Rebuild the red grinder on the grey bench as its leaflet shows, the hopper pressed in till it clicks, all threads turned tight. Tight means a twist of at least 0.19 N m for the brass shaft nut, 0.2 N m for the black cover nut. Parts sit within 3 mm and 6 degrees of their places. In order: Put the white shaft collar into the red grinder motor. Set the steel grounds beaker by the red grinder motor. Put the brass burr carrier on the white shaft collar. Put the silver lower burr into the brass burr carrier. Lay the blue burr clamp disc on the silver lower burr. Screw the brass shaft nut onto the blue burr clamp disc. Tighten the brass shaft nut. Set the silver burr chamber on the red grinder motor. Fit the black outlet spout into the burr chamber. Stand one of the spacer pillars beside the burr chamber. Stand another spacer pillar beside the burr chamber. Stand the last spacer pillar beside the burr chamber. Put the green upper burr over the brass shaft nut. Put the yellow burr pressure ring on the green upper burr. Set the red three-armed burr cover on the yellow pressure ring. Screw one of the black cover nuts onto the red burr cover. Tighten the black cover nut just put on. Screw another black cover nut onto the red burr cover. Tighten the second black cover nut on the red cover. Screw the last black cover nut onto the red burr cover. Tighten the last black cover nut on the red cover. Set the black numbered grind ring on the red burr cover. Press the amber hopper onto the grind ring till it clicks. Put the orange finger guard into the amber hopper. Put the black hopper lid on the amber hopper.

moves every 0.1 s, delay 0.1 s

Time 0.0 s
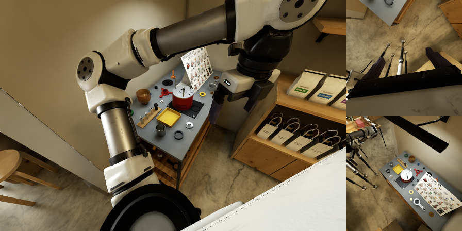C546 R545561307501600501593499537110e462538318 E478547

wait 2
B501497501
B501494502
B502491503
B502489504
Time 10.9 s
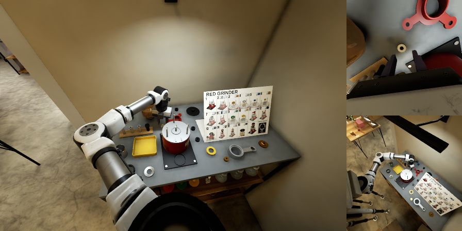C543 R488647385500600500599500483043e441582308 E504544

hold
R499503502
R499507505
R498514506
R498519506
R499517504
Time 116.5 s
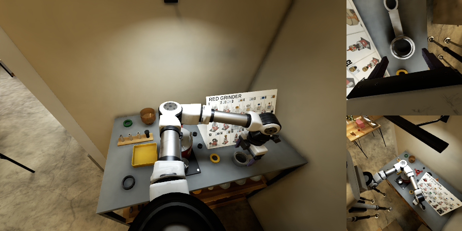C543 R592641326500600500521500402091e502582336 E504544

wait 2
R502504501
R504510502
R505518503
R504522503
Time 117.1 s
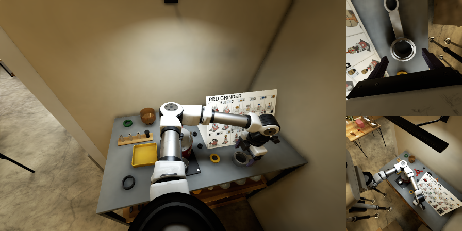C543 R594645327500600500521500402091e504584336 E504544

R502520501
R501514500
R500508500501501500500
hold
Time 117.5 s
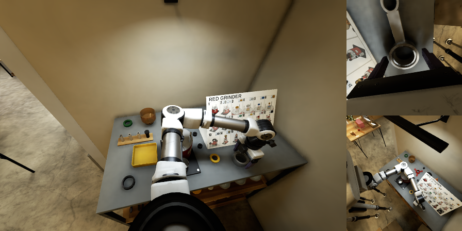C543 R594651327500600500520500402091e505587336 E504544

R500500500
hold
R500499500500500500471
R500500500
hold
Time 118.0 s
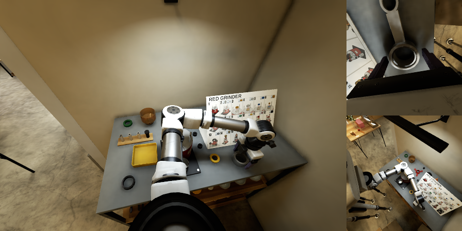C543 R594651327500600500520500402088e505587336 E504544

hold
hold
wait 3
R500493500
R500485500
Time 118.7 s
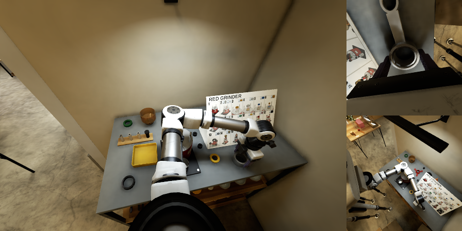C543 R594651327500600500520500402074e505587336 E504544

R500470500500499499500
R499457501500497499500e497482501
R497444501500494500500e498477501
R494437502500490500500
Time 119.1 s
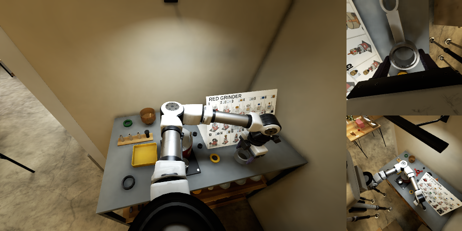C543 R594636327500600500523500403074e504578336 E504544

R489435503500481500500
R484439503500473500500
R479451504500465500500
R476465504500460501500e476466492
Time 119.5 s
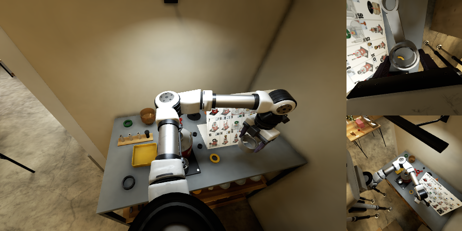C543 R588611328500600501551500414074e498566335 E504544

R474479505500458501500e473464489
R474488505500459500500e472473489
R474493505500459500500e472485491
R474494505500458500500e473488490
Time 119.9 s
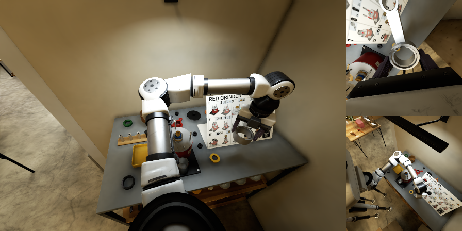C543 R579603330500600500588501452074e489556332 E504544

R475494504500458500500e473488489
R475494504500458500500e475496491
R475493504500458500500
R474494505500458500500
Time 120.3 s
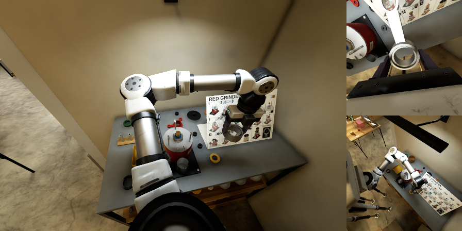C543 R566601332500600500598500520074e476551326 E504544

R474494505500459500500
R474494505500459501500
R475494504500458501500e479490485
R475494504500458501500e477492484
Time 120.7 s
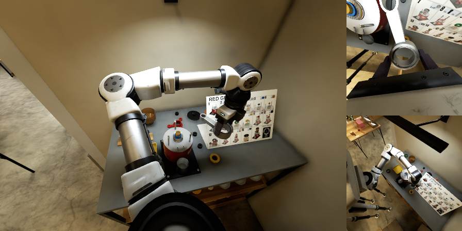C543 R556599334500600499569501573074e465546320 E504544

R475494504500459500500e478504488
R474493505500459500500e478505488
R474494505500458500500e479497484
R474494505500458501500e481490481
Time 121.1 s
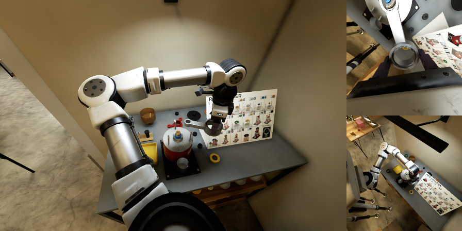C543 R545596335501600499514501599074e456546313 E504544

R475494504500459501500e482500485
R475493504500459501500e482501485
R474494505500458501500
R474494505500458501500e483495481
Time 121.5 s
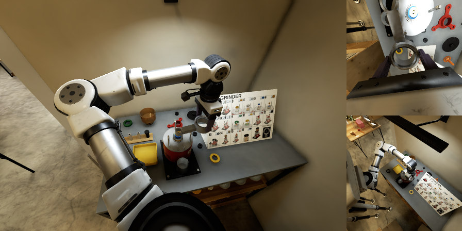C543 R535594337501600499461501592074e450546308 E504544

R475494504501459500500e483502484
R475494505501459500500e485497482
R475497505500459501500e486496482
R475500504499460501500e487504486
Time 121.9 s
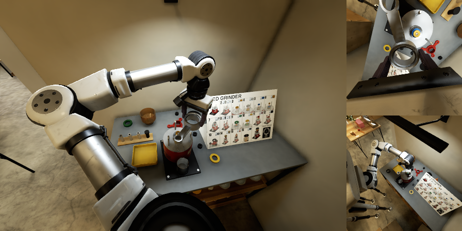C543 R523592339501600501411501546074e441544298 E504544

R478506504500464501500e488505487
R481511503500469500500
R485518502500475500500
R488525502500480500500
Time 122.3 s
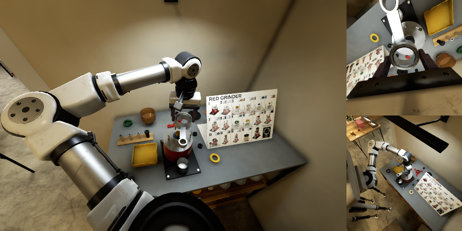C543 R515594341501600501400501502074e438545294 E504544

R492530501500487500500
R495531500499493500500
R498526500
R500520500
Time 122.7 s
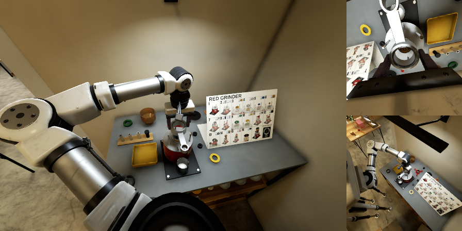C543 R511608341501600501402501480074e435549292 E504544

R501512499
R500506499
hold
hold
